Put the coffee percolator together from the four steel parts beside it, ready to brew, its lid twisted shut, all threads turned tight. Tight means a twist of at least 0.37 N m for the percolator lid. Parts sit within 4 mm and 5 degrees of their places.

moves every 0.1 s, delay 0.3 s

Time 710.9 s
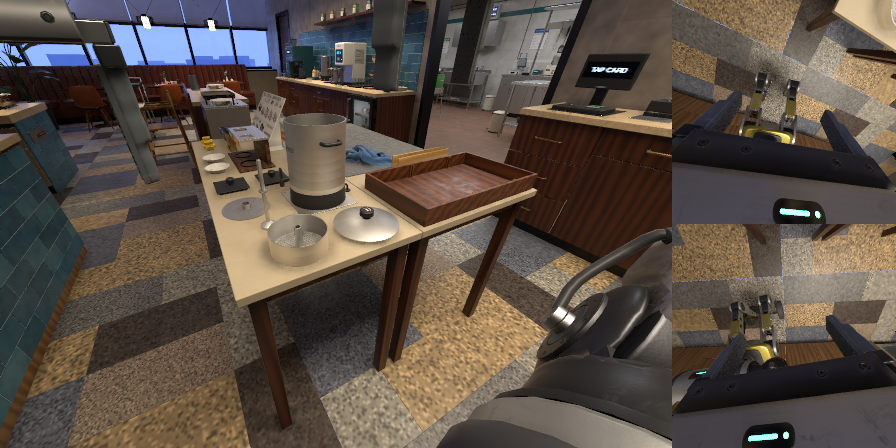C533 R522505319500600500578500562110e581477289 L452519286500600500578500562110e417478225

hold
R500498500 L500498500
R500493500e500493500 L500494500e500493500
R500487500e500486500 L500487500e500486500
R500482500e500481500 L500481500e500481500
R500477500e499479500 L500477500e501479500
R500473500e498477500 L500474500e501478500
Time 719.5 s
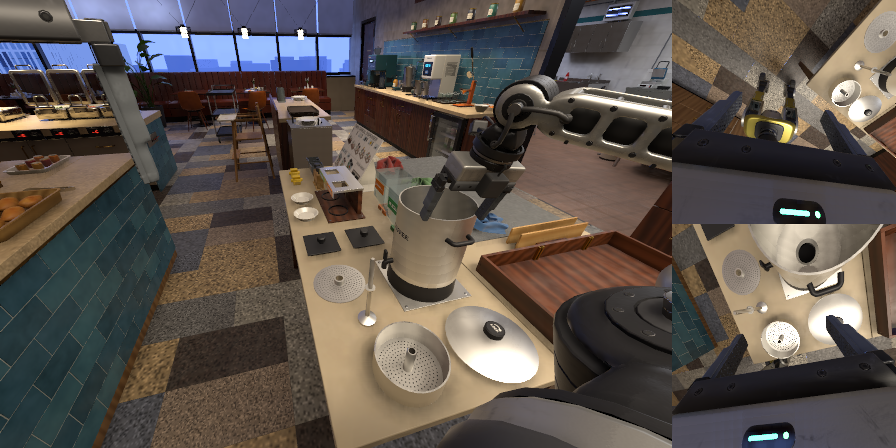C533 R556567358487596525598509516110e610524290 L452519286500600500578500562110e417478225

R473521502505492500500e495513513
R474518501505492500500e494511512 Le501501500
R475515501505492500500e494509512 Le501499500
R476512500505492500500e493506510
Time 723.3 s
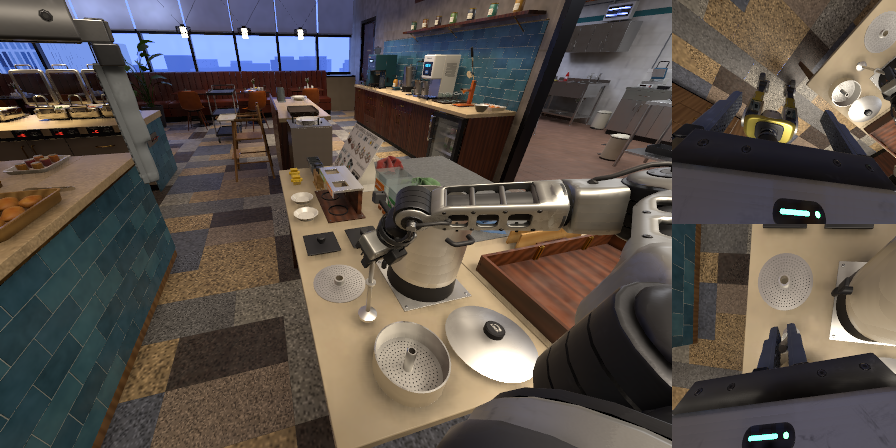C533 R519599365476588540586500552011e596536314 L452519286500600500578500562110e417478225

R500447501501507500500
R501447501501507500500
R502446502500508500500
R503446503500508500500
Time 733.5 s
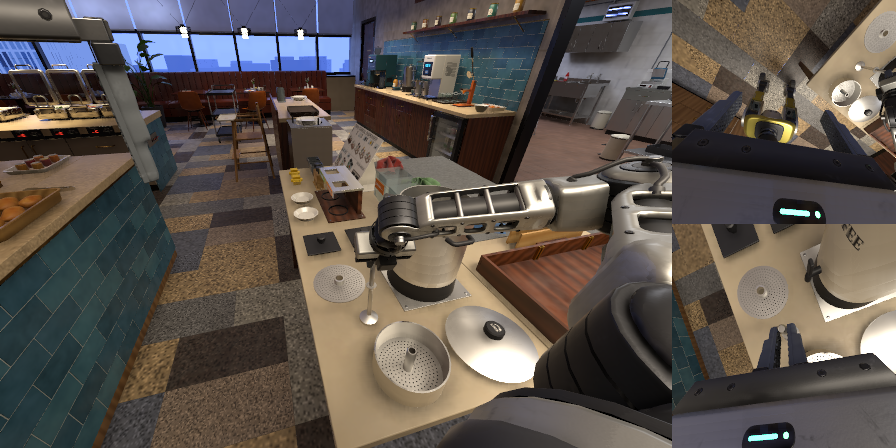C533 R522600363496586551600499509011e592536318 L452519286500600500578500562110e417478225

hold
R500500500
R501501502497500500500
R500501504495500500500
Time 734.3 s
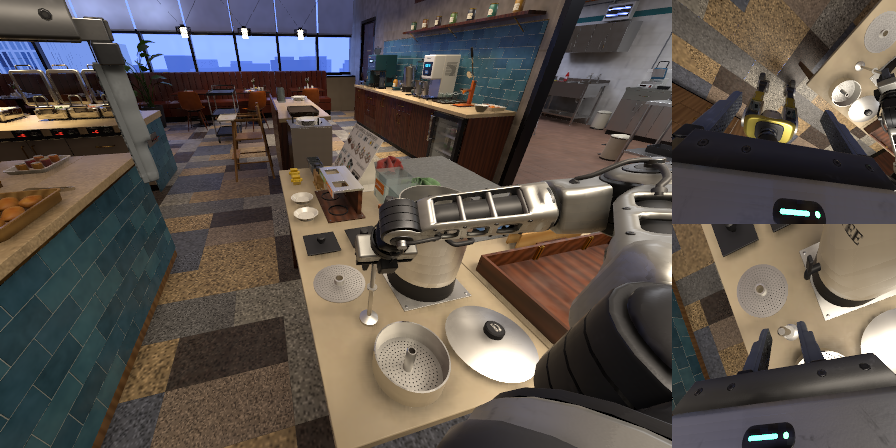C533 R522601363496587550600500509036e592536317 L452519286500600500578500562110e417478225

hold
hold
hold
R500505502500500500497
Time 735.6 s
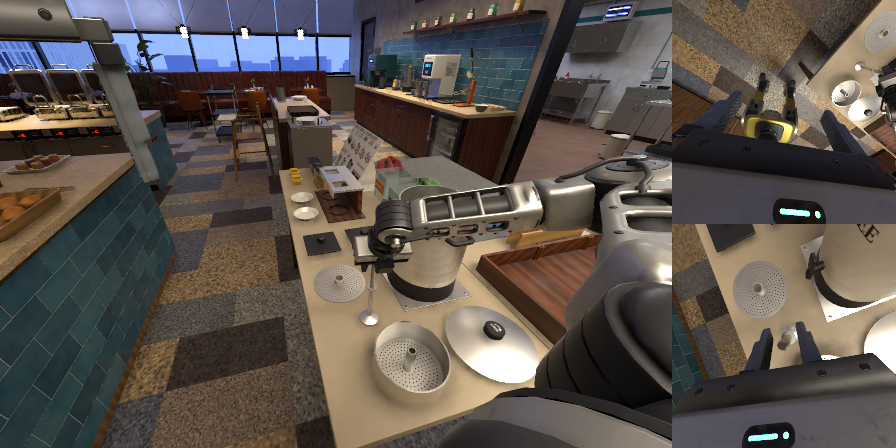C533 R522606366496588547600500509033e590536320 L452519286500600500578500562110e417478225

hold
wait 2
R500490500
R500478500
R500464500
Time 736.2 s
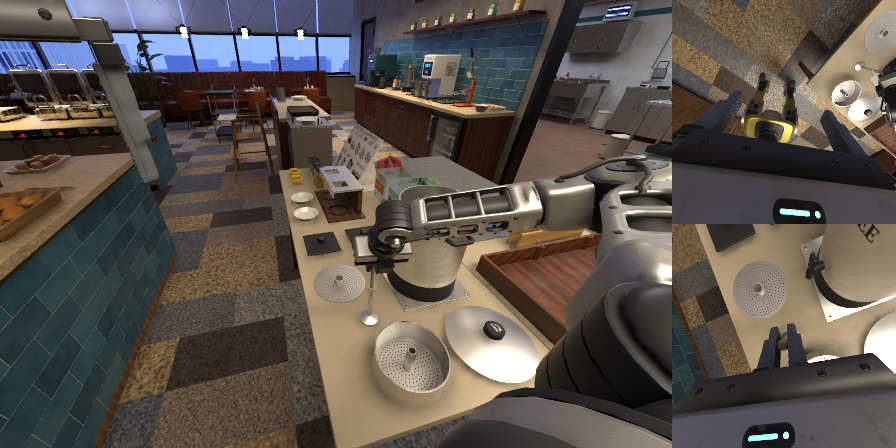C533 R522606366496588547600500509011e590536320 L452519286500600500578500562110e417478225

R500454500500501500500
R500449500500502500500
R500447500500503500500
R500447501500503500500
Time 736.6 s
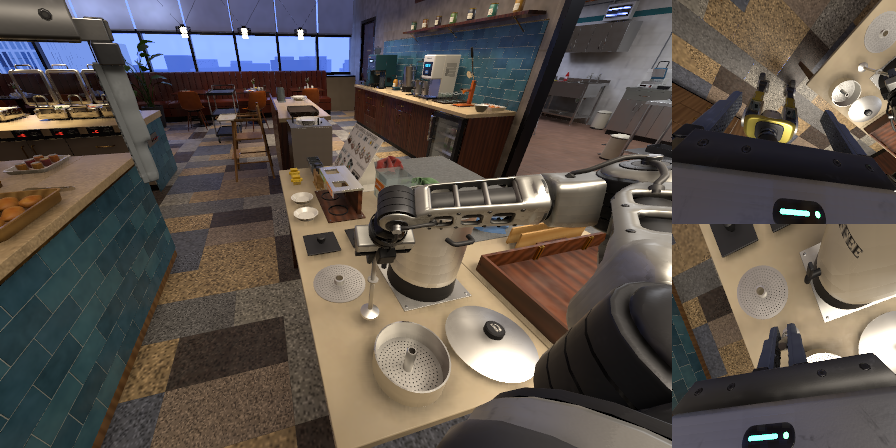C533 R522594366496588547600500509011e592535318 L452519286500600500578500562110e417478225

R500447501500503500500
R501447501500503500500e492486505
R502447502500503500500e491484506
R506447506500504500500e492484505
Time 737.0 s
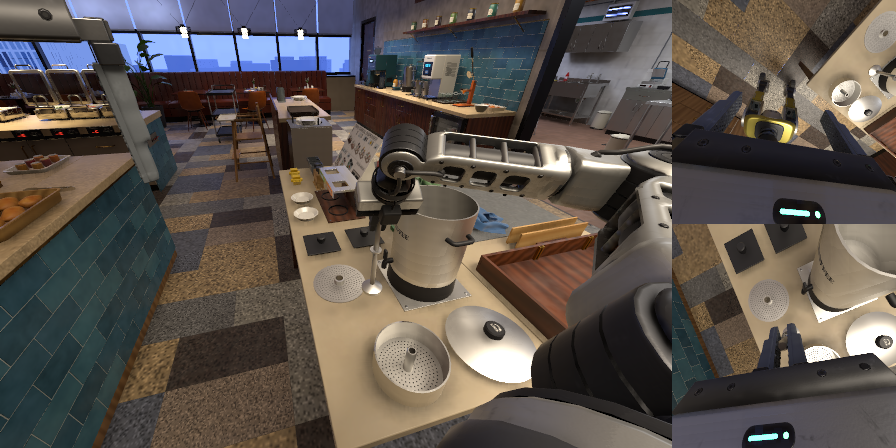C533 R522574366497588547600500505011e592533318 L452519286500600500578500562110e417478225

R511449510500504500500e491486505
R518454516501504499500
R524460521501504499500
R531469527501504500500
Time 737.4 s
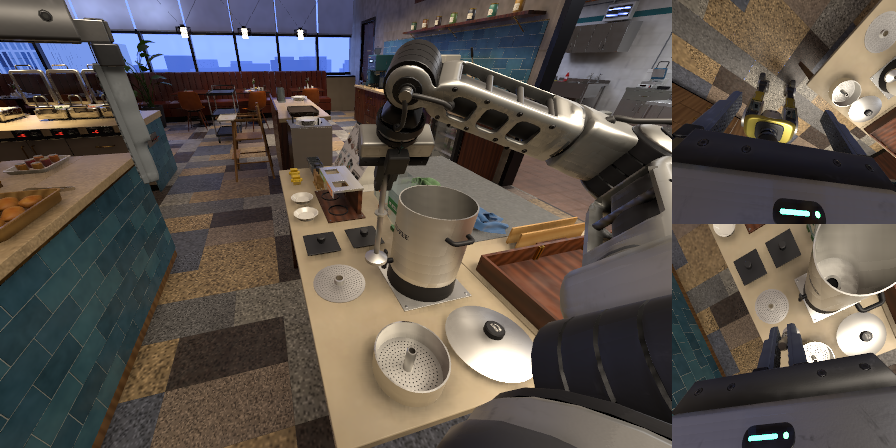C533 R524550367499589546600500500011e588526321 L452519286500600500578500562110e417478225

R536478532500503500500
R539488534500503500500
R540495535501503500500
R541499536501503500500
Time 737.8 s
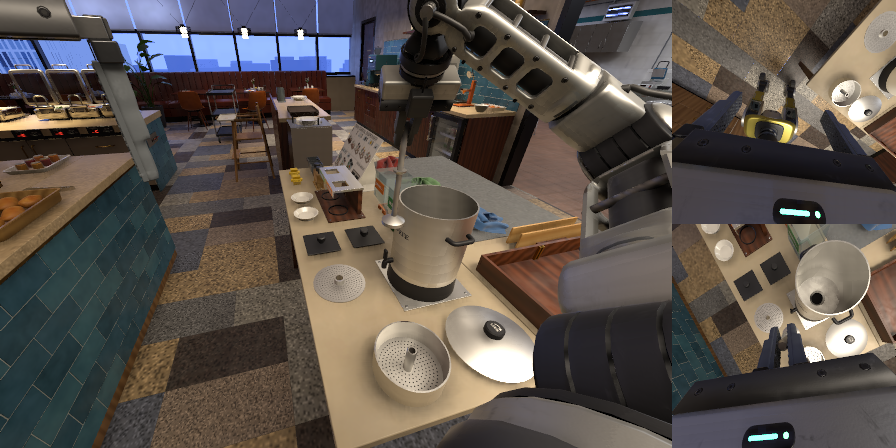C533 R534532376502588547600500495011e586522322 L452519286500600500578500562110e417478225

R541501535501504500500
R539508534501504499500
R536517532501503499500
R526531524501503499500
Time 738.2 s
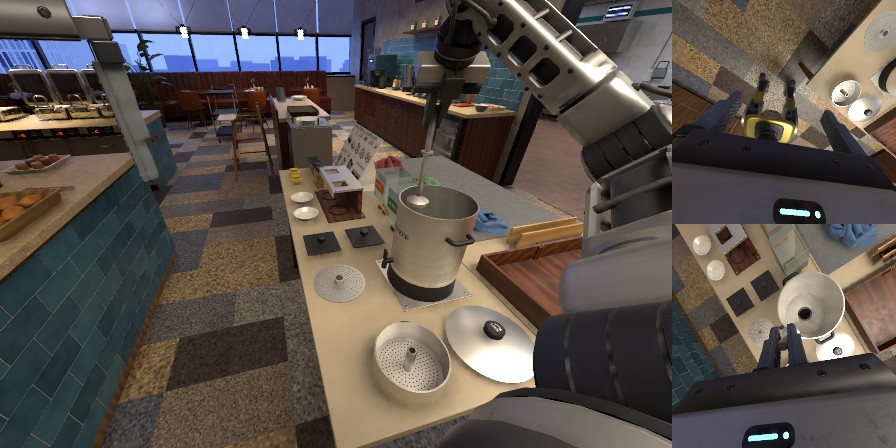C533 R551529391504589546600501491011e587523321 L452519286500600500578500562110e417478225

R516545514501504500500
R507552506500504500500
R502553501500503500500
R500554499
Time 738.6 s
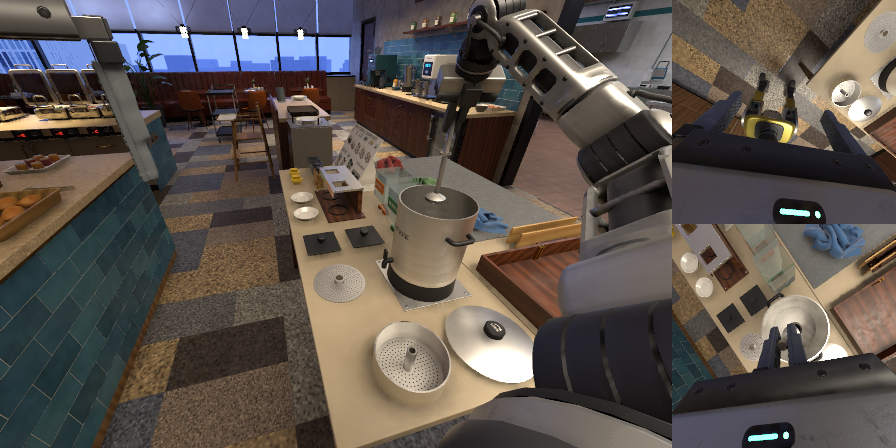C533 R567539404507588546599500485011e589527320 L452519286500600500578500562110e417478225

R500553499
R500548499
R500542499
R499530499
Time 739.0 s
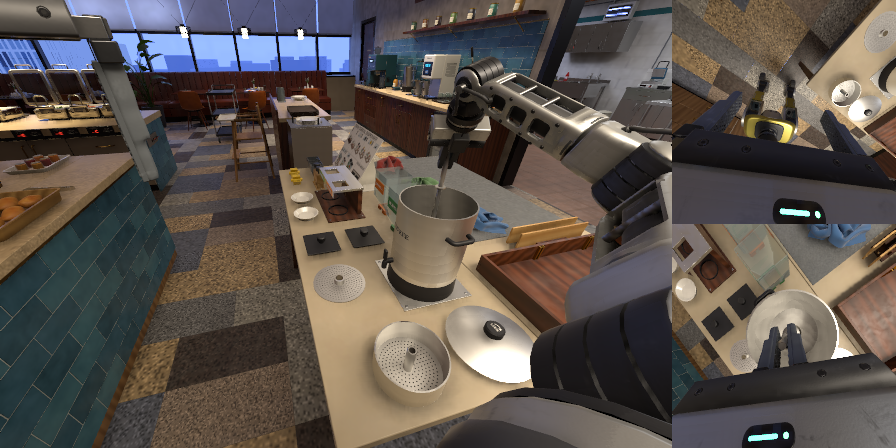C533 R568563405509588546598500481011e594533316 L452519286500600500578500562110e417478225

R500519500
R500510500
R500505500
hold
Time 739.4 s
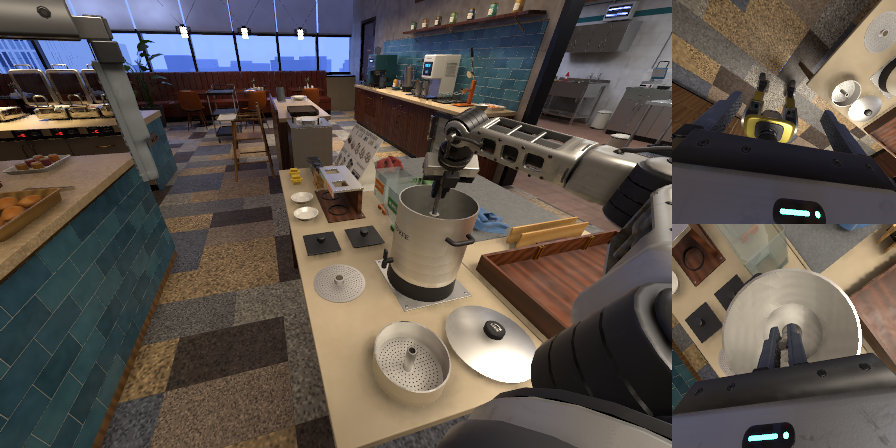C533 R568578405509588546598500481011e595534315 L452519286500600500578500562110e417478225

hold
hold
R501507499
R501515499499500500500
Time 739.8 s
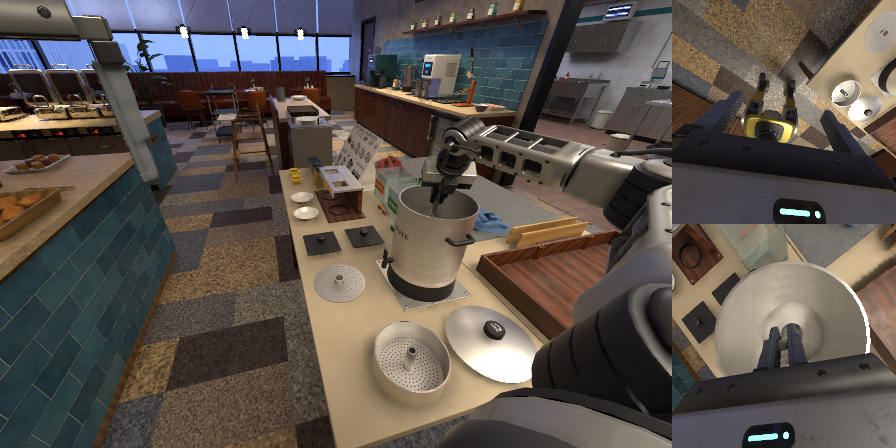C533 R568581405509588546598500481011e595535315 L452519286500600500578500562110e417478225

R501518499
R500515500
R500514499
R500512499
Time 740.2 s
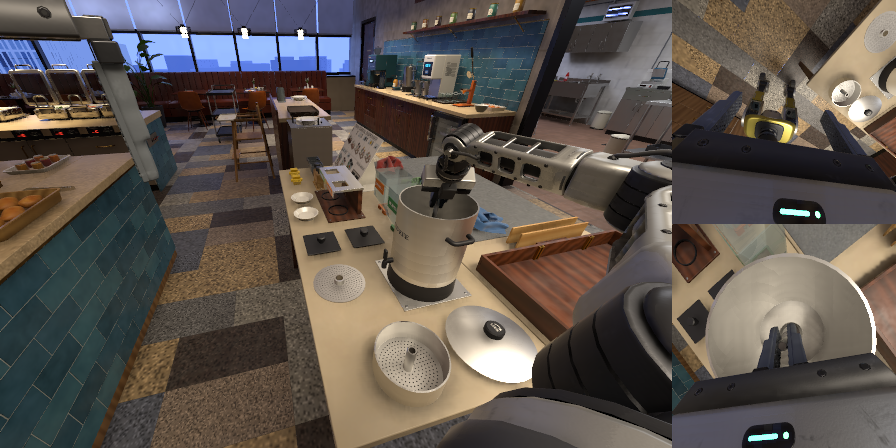C533 R568585405509589545598500481011e595535315 L452519286500600500578500562110e417478225

R500508500
hold
hold
hold
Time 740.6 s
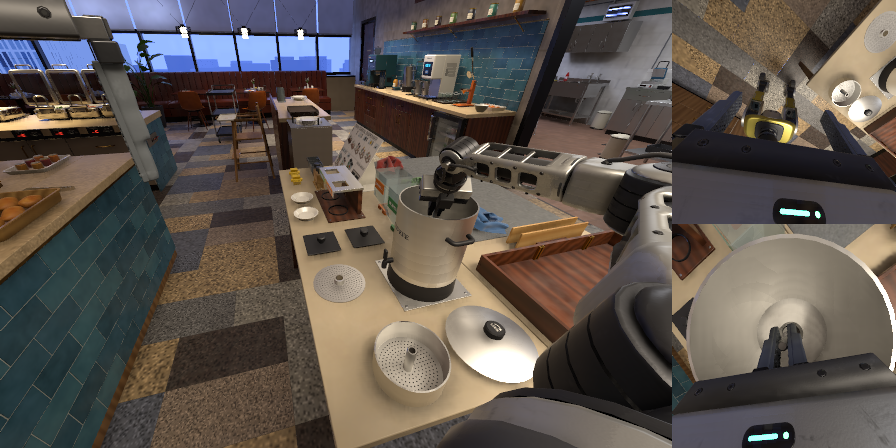C533 R568591404509588546598500481011e595535315 L452519286500600500578500562110e417478225

R500501500500500500522
hold
hold
hold
R500494499
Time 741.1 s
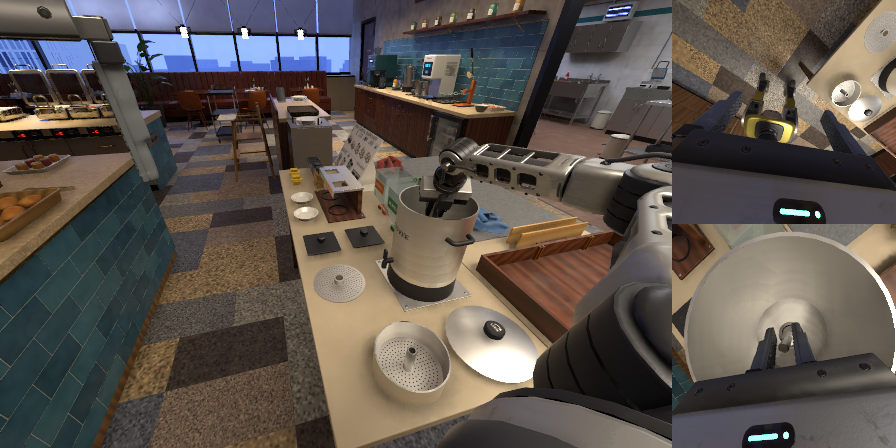C533 R568591404509589546598500481033e595535315 L452519286500600500578500562110e417478225

R499485496498500500500
R499473492497500501500
R497462488496500501500
R494460479495500501500
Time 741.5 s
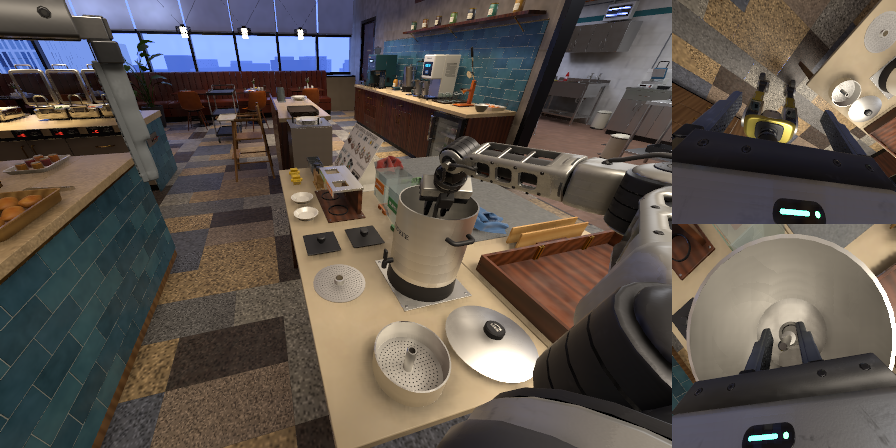C533 R568588404509589545598500481033e595535314 L452519286500600500578500562110e417478225

R489467467494499501500
R485478458494498501504
R482490452494498501500
R480498449494498500500
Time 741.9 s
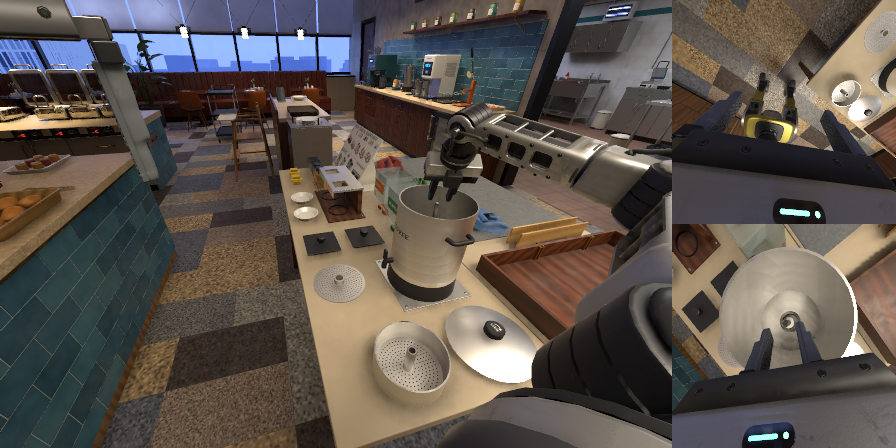C533 R566574397507592540598500482033e597535313 L452519286500600500578500562110e417478225

R480501449494498500500
R480501448494498501504e508507487
R480501448494498501500e506509489
R480504449494497501503
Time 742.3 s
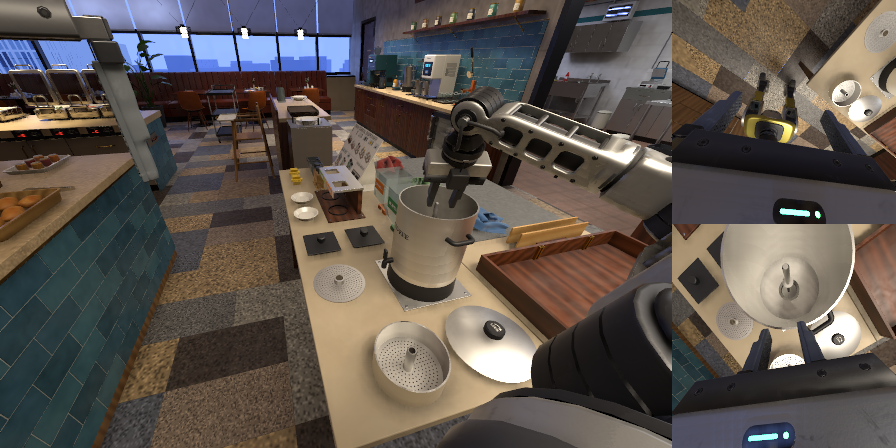C533 R557570373505595532599500485037e603536305 L452519286500600500578500562110e417478225

R479508449493497501500
R480515450492497501503
R482523453492497501500
R485533459492497501503
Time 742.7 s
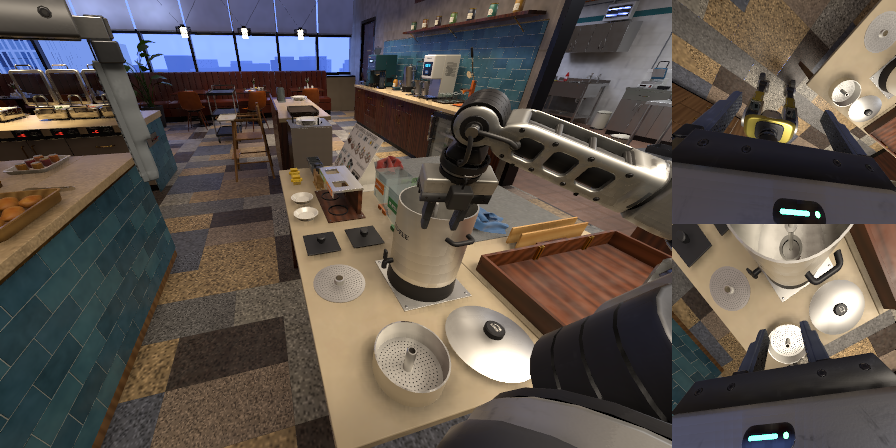C533 R548571351503597524599500489044e605539301 L452519286500600500578500562110e417478225

R488541467492497501500
R491548478493497501500
R495552488494497501500e499500500
R498553494494497500504e497500506
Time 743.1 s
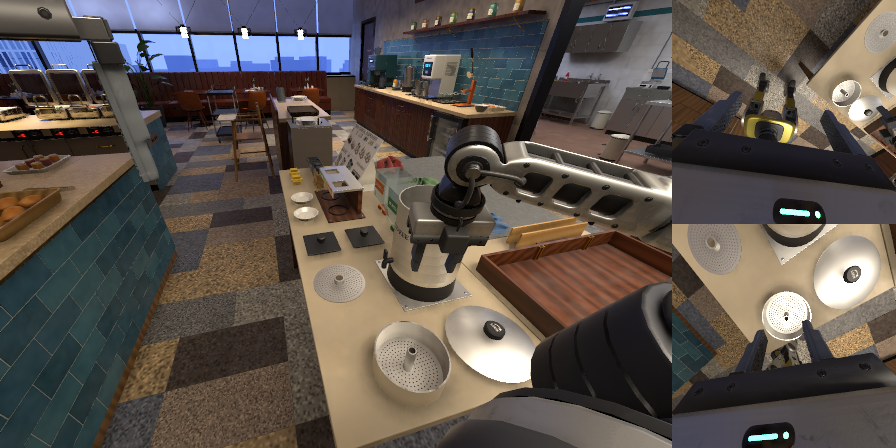C533 R542582335501599515600500493050e607539299 L452519286500600500578500562110e417478225

R500552498495498500500e495498510
R500550498495498500500
R500545498496498501500
R500535499497498501500
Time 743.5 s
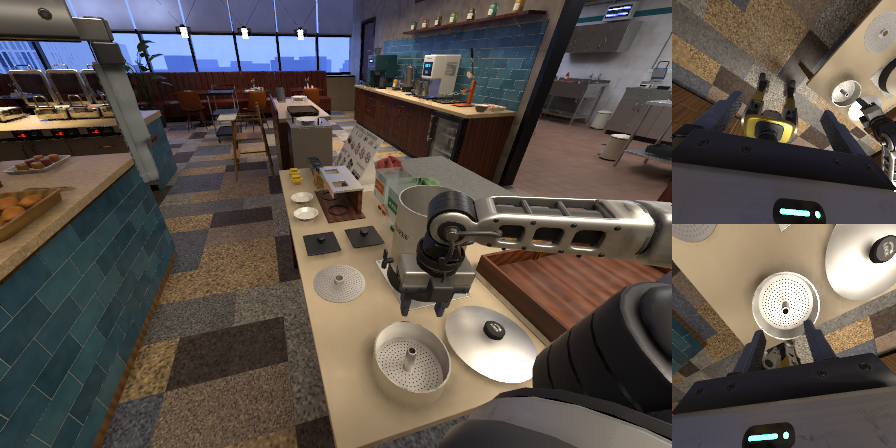C533 R540605330501600506600499497054e606539299 L452519286500600500578500562110e417478225

R500523500
R500514500499500500503
R500507500
R500503500
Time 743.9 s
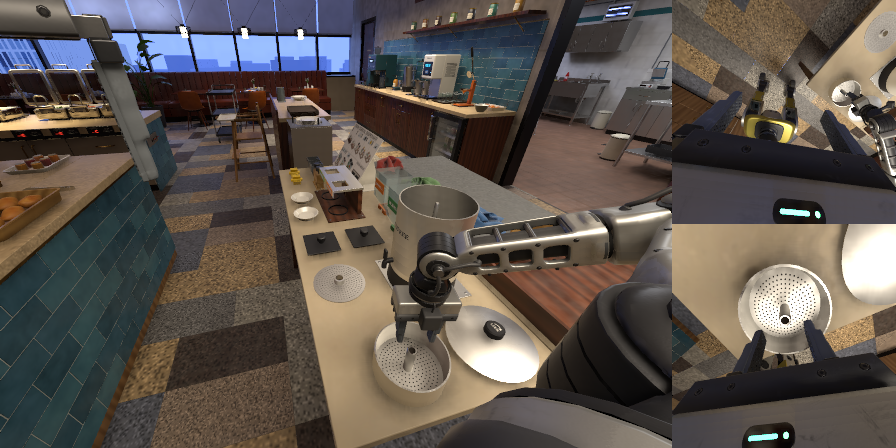C533 R540622330500600500600500500054e602537306 L452519286500600500578500562110e417478225

hold
hold
hold
hold
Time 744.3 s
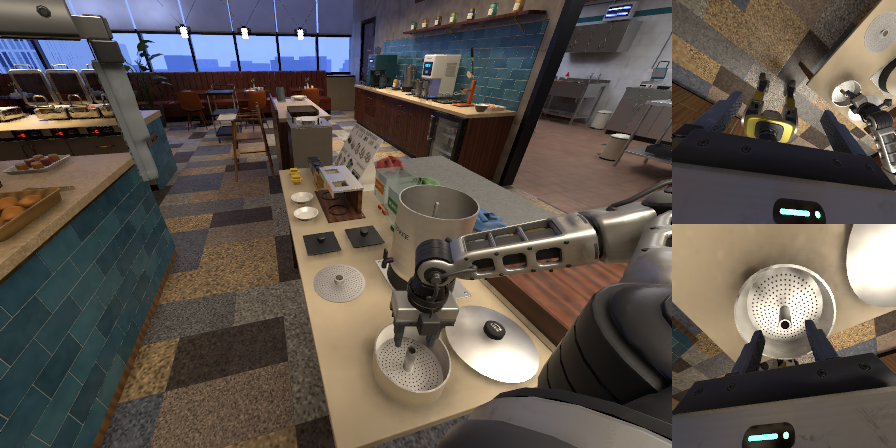C533 R540625330500600499600500500057e601537308 L452519286500600500578500562110e417478225

hold
R501509500500500500495
R501518499500500500489
R500524499
R500526499500500500497
R501522500
R501515500
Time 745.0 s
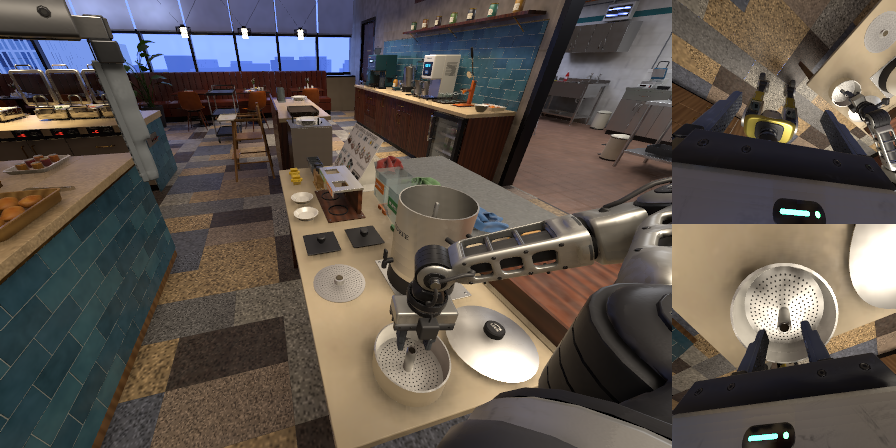C533 R541629329500600499600500500046e599538310 L452519286500600500578500562110e417478225

R500507500
hold
hold
R500500500500500500460
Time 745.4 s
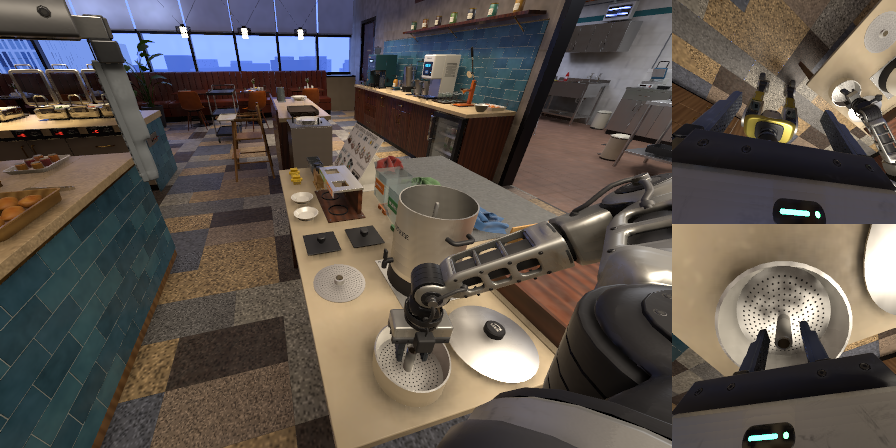C533 R541639329500600499600500500043e595539314 L452519286500600500578500562110e417478225

R500500500500500500460
R500500500500500500460
hold
hold
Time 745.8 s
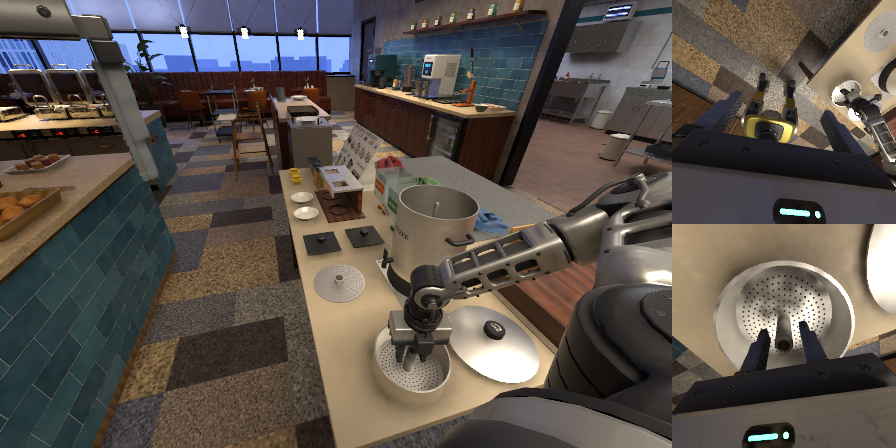C533 R541639329500600499600500500025e595539315 L452519286500600500578500562110e417478225

hold
R500490500
R500478500
R500465500
R500455500501501500500
R500450500500503500500
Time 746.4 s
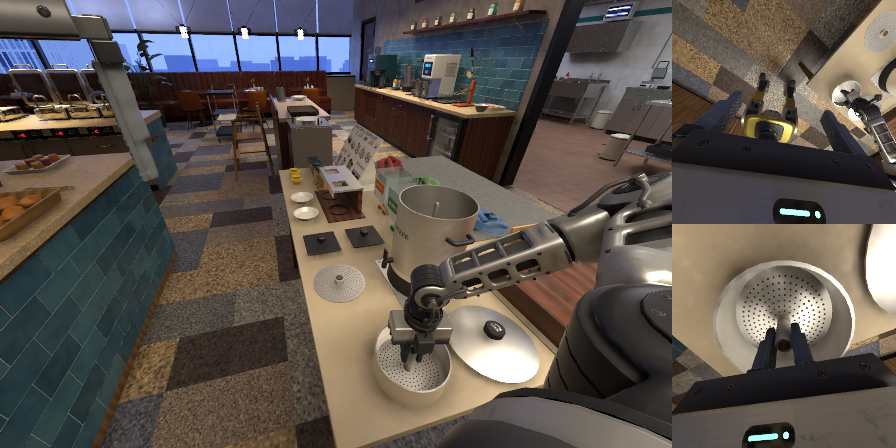C533 R541636329500600499600500500020e597538312 L452519286500600500578500562110e417478225

R500449500500504500500
R500448500500504500500
R500447500500504500500
R500448501500504500500
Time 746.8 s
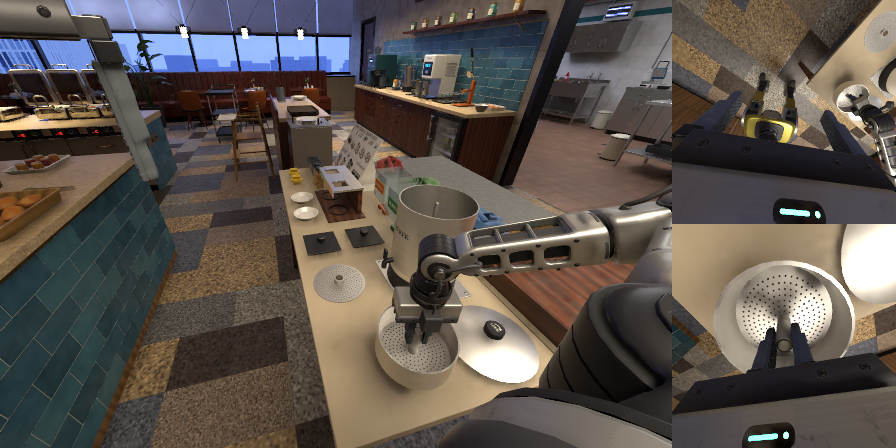C533 R541619329500600500600500498020e603537305 L452519286500600500578500562110e417478225

R500448502499504499500
R502449507499504499500
R504450513500505500500
R507454521500506500500
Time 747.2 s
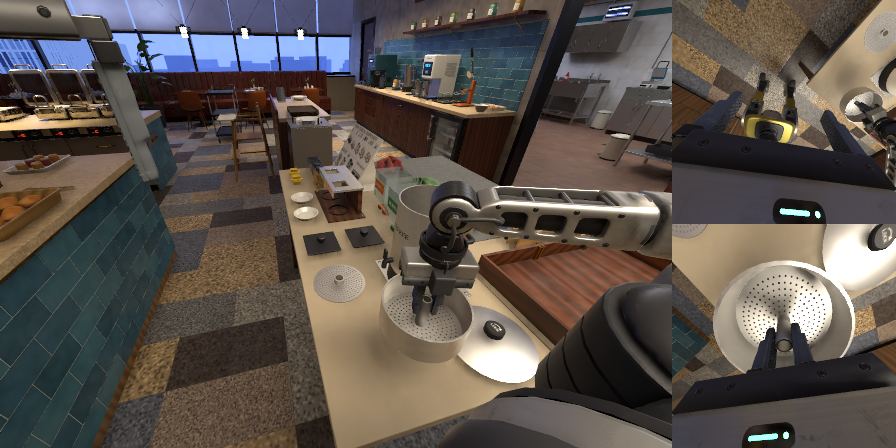C533 R541593329500600500600500491020e606537299 L452519286500600500578500562110e417478225

R510459529500505500500
R512468537500505500500
R515477543500505500500
R517485547500505500500
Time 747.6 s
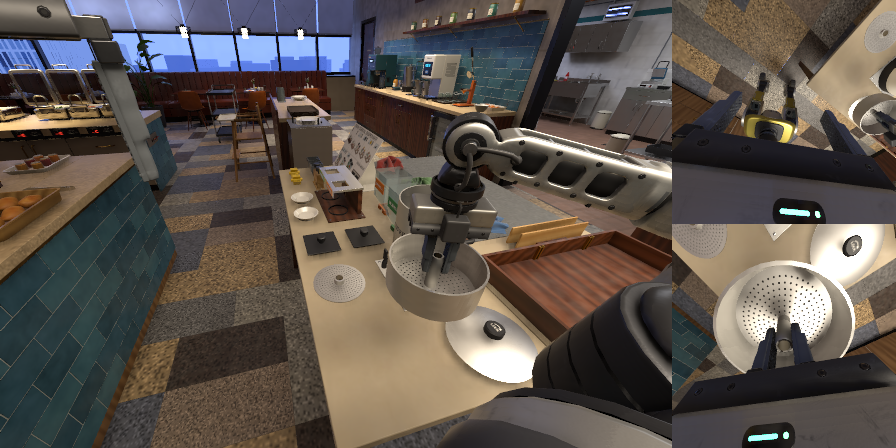C533 R544572336500600500599500484020e604536303 L452519286500600500578500562110e417478225

R518492549501505499500
R518497550501504499500
R518500550501504499500
R518501550501504500500
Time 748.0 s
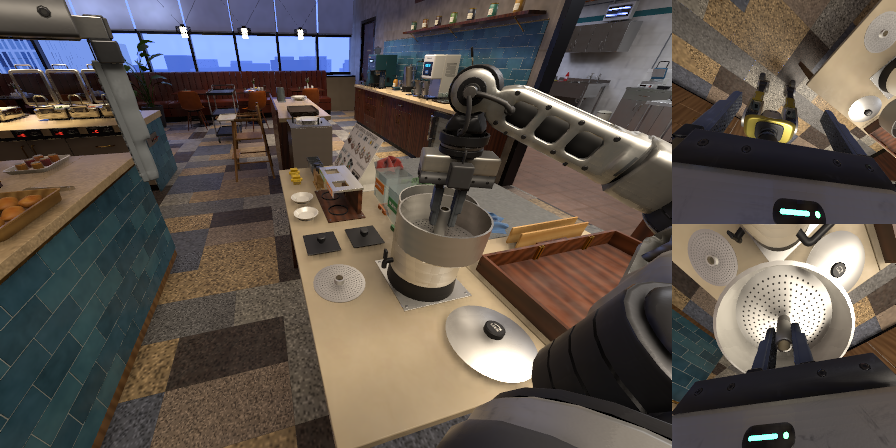C533 R550563352499600499597500477020e600534308 L452519286500600500578500562110e417478225

R518501550501504500500e478493520
R518500550501504499500e473490522
R517500550502503499500e468488523
R516501544502503499500
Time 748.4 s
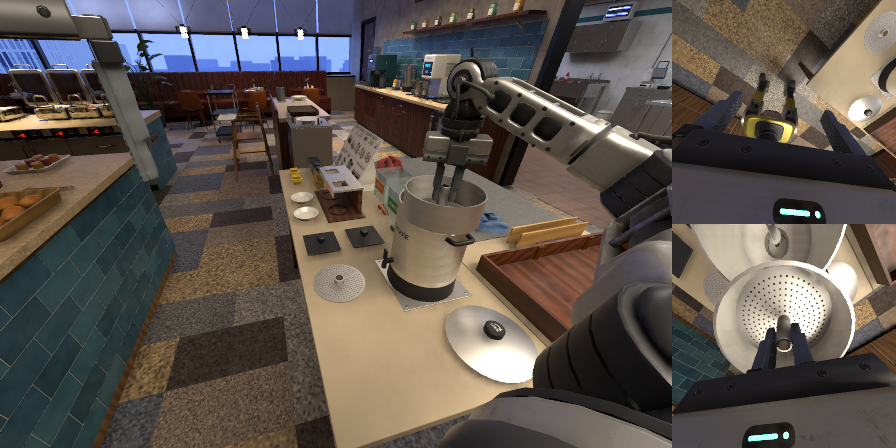C533 R558563374499600499596500471020e593533317 L452519286500600500578500562110e417478225

R514500537501503499500
R509503525
R505508513501501498500
R503508505
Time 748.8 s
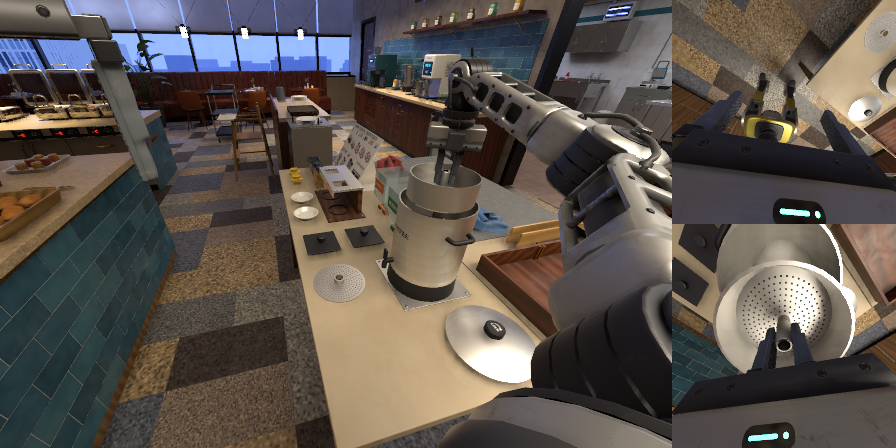C533 R565562394499600499594501466020e580528327 L452518286500600500578500562110e417478225

R501506502
R500503500
hold
hold
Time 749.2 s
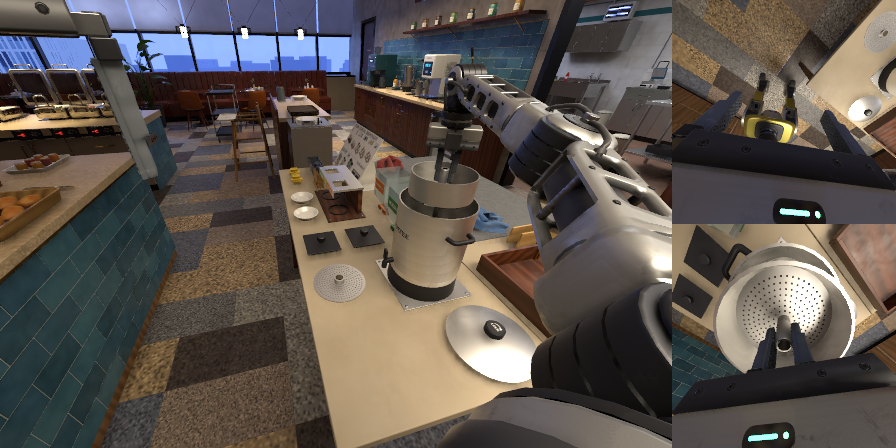C533 R568565401500600499593500464020e571526331 L452518286500600500578500562110e417478225

R500508500
R500517500501500501500
R500522500
R500525500
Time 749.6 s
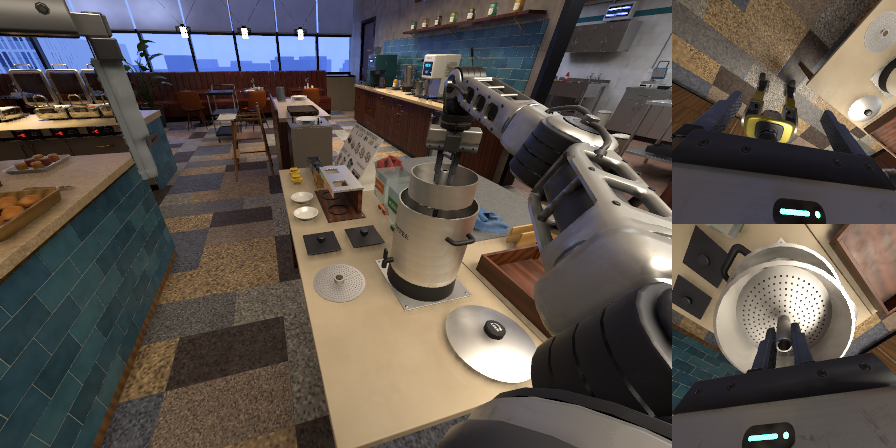C533 R568566401500600500593500464020e572527331 L452518286500600500578500562110e417478225

R500531500
R500536500
R500534500
R500527500
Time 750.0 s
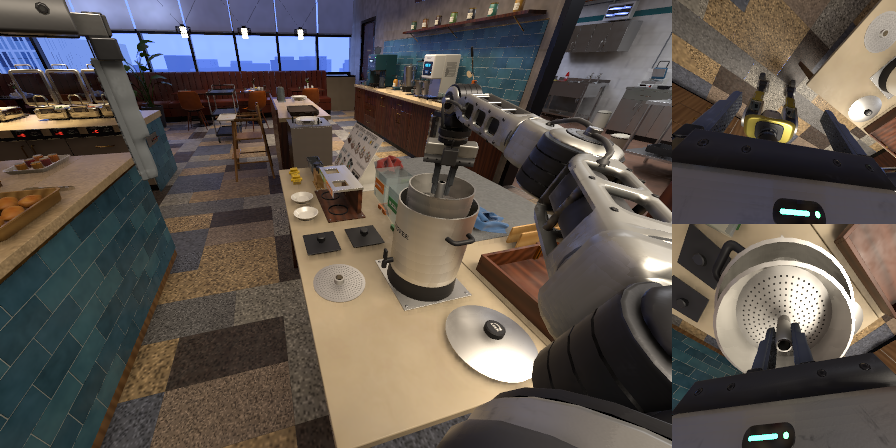C533 R568577401499600500593501464020e575532330 L452518286500600500578500562110e417478225

R500519500
R500514500
R500507499
hold
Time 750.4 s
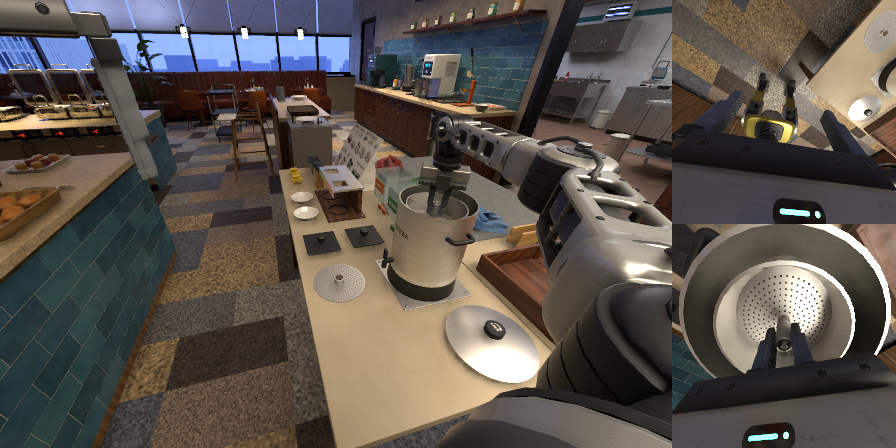C533 R568591401499600500593501464020e576536329 L452518286500600500578500562110e417478225

hold
R500501500500500500522
hold
hold
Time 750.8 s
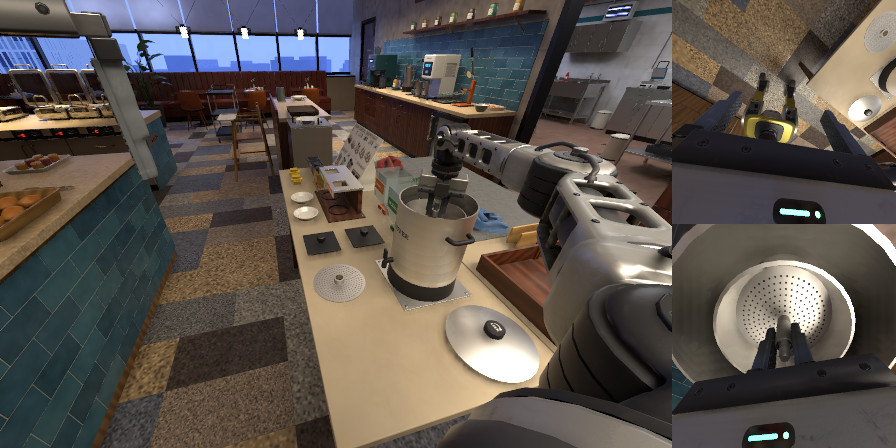C533 R568593401499600501593501464020e576536329 L452518286500600500578500562110e417478225

hold
R500498500
R500490500
R500480500
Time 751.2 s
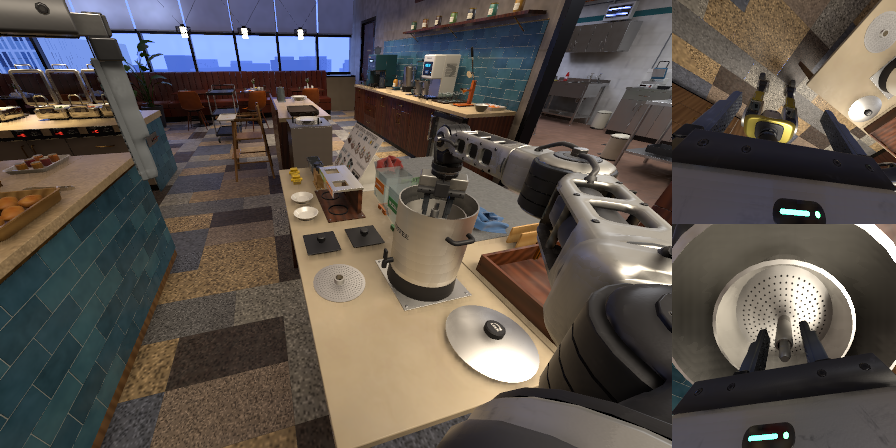C533 R568593401499600501593501464042e577537329 L452518286500600500578500562110e417478225

R500467501501500499500
R497458500
R485459498502499499500
R472466496502498499503
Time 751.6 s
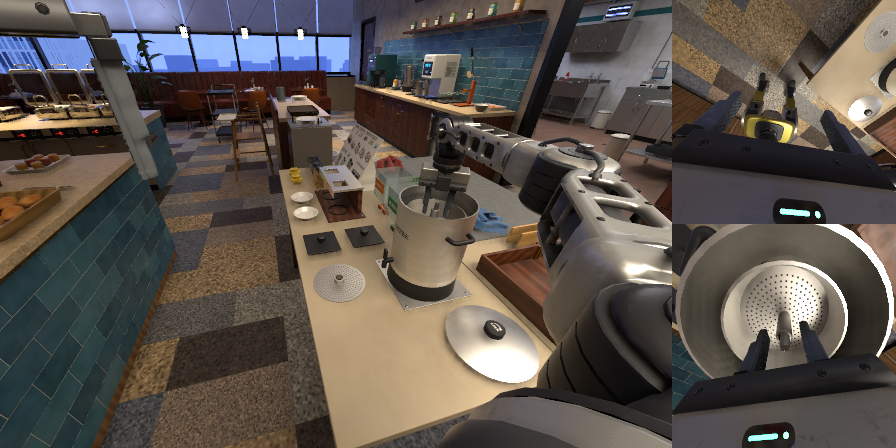C533 R568585401500600501593501464042e577534329 L452518286500600500578500562110e417478225

R460479495502498499500
R452492494501497499500
R449498493501497500500
R449500493502497500504
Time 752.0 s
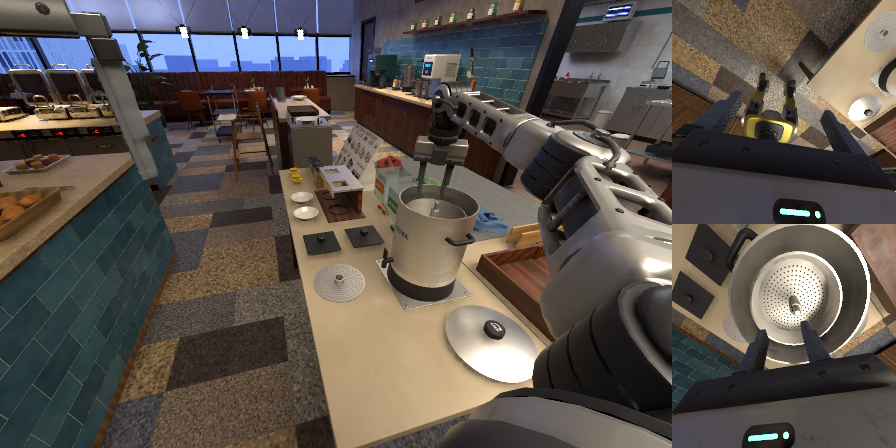C533 R559571400501600504594500466045e576530329 L452518286500600500578500562110e417478225

R449501493502496500500
R450503493501496500500
R451508494501496500500
R452514494502496500505e480500506
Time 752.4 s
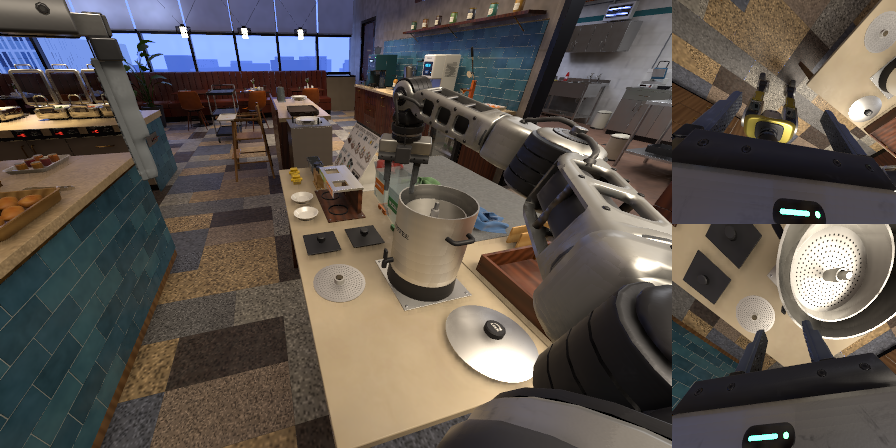C533 R534570397502600507596500471049e569530332 L452518286500600500578500562110e417478225

R457524495502496500500
R462532496502495500500
R471540497502495499500
R479545499503496500504
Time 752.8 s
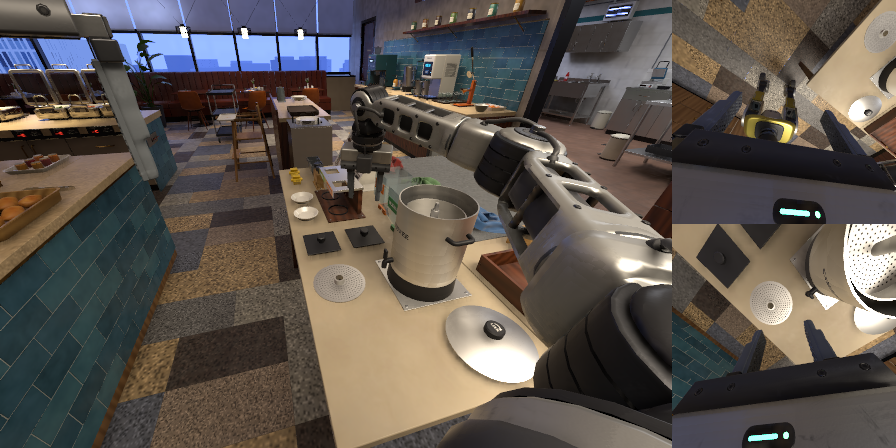C533 R516575395502600509597500476054e562531335 L452519286500600500578500562110e417478225

R488549500503496500500
R494550501502496500500
R498551502502497500500
R499551502502497500504
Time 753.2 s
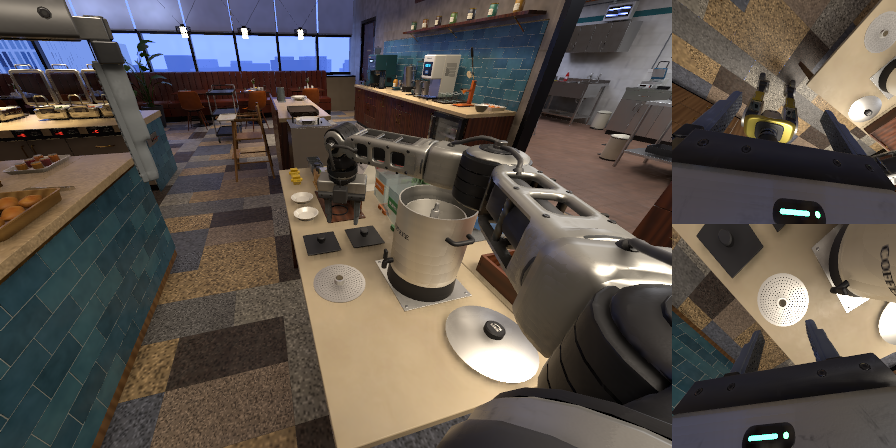C533 R504593394502599513599500483058e555536337 L452519286500600500578500562110e417478225

R500551501502496500500
R501549502502497500500
R500544501501497500500
R500537501501497500500
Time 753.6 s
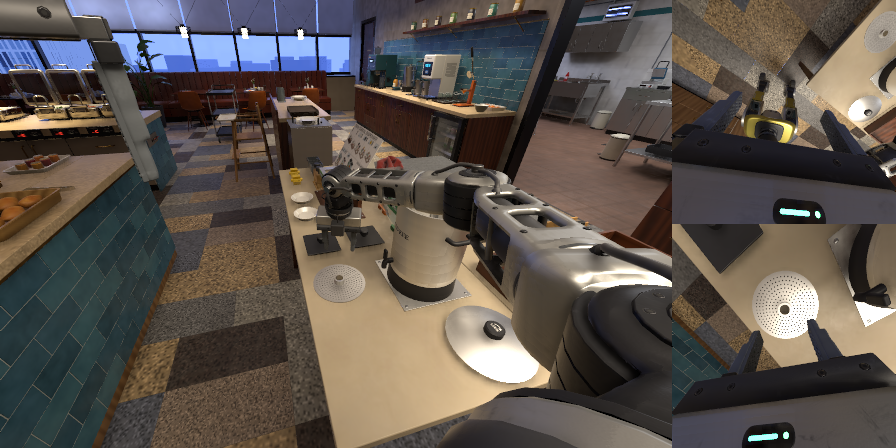C533 R503619395502599516599500489062e552547336 L452519286500600500578500562110e417478225

R500527501
R500517502
R500508502
R500504500
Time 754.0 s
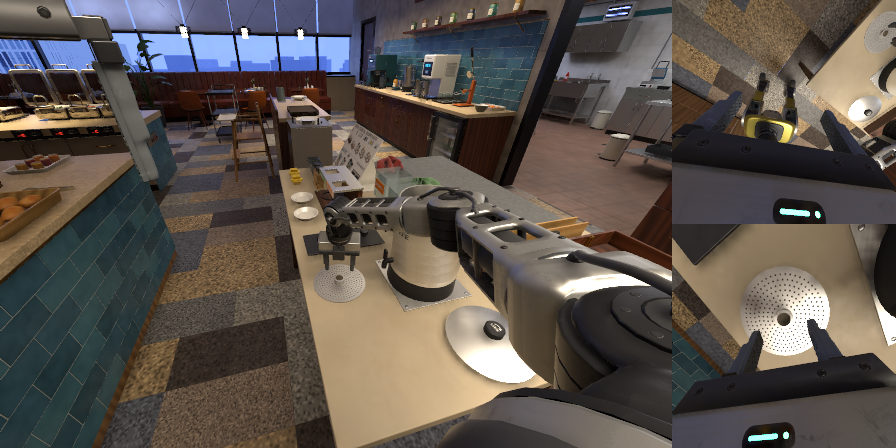C533 R503635395502599517600500493062e547555335 L452519286500600500578500562110e417478225

R500502500
hold
hold
hold
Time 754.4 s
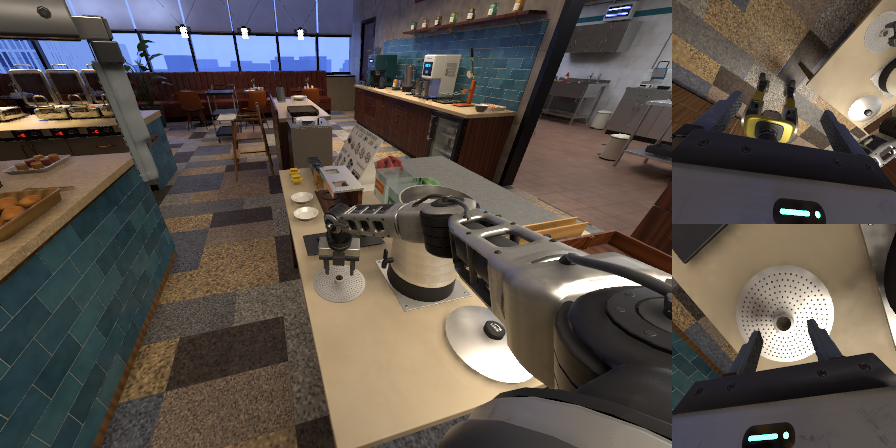C533 R503638396501599517600500492062e545556335 L452519286500600500578500562110e417478225

R500506501500500500497
R500512502500500500494
R500515502
R500516502
R500514502
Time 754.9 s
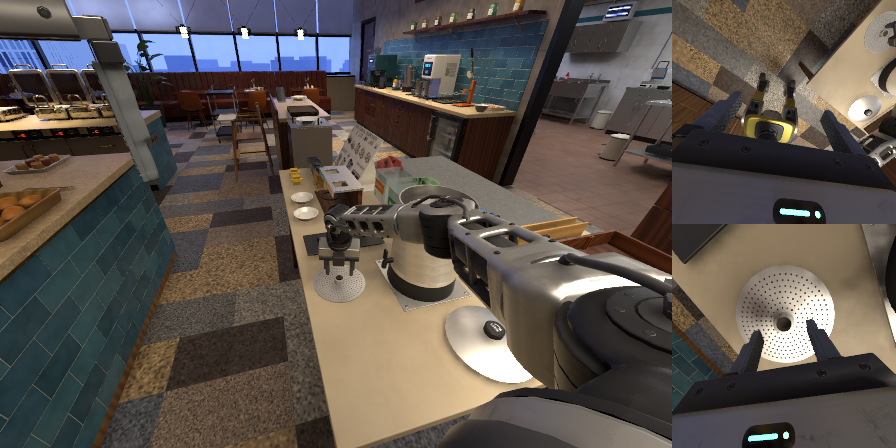C533 R503640396501599517600500492056e543558335 L452519286500600500578500562110e417478225

R500510502
R500505501
R500501500501500500497
R500500500
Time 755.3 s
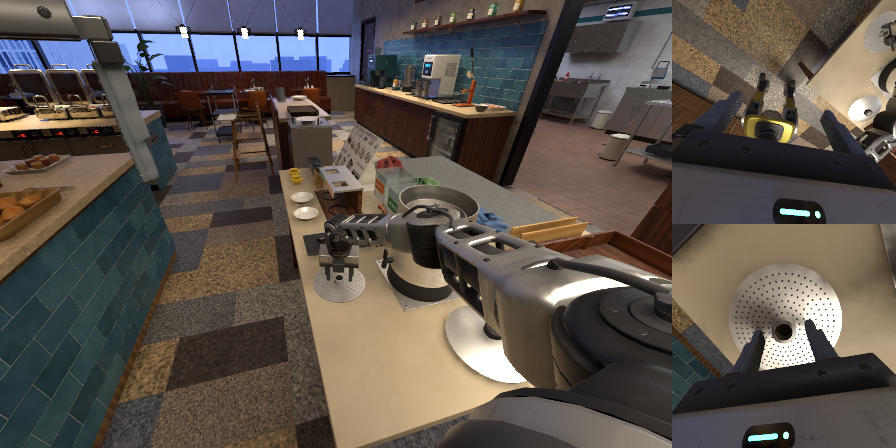C533 R503646397501599517600500492056e539562333 L452519286500600500578500562110e417478225

R500500500500500500460
R500500500500500500460
R500500500500500500469
hold
